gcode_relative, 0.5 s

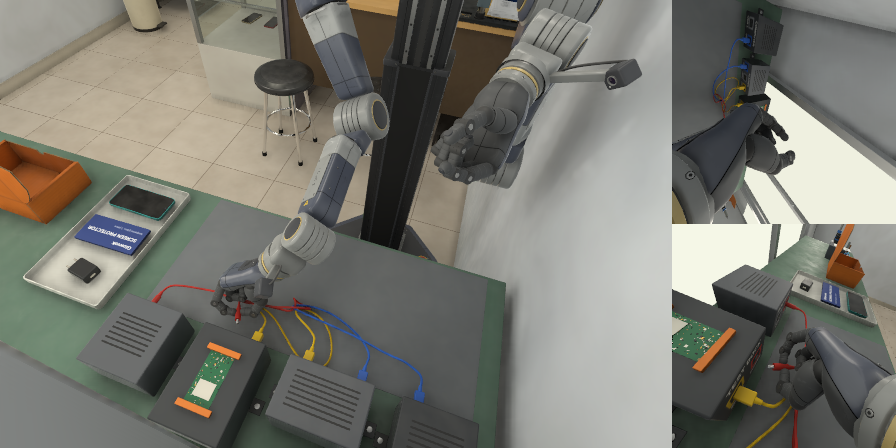R 572 -174 35, 37 0 -93, 1 -100 0, 0, tips 15 36 106, 24 54 107, 7 45 62, -10 43 56, -22 42 51. L 463 109 442, 78 -55 28, -40 -11 91, 8, tips 15 -30 124, 16 -64 125, 6 -44 74, -10 -41 66, -21 -40 59. Base. Camera 802 85 706, -59 -18 -78, -33 94 3

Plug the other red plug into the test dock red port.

T1 G91 G1 X0.7 Y0.0 Z-1.9 A0.9 B0.1 C-2.9 S0.0
T1 M100 (thumb) 1.2 -0.4 0.6
